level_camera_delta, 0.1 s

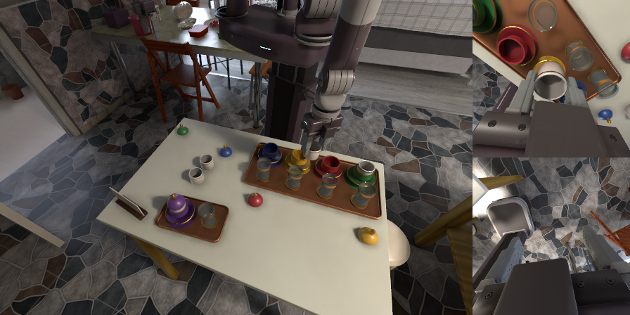R -382 334 1054, 0 100 0, -69 0 72, 94. L 219 486 472, 0 100 0, -97 0 -26, 46. Base. Camera 1433, -3 74 67, 100 4 0

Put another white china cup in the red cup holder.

R500500500 L550502508501486500491 B500500500
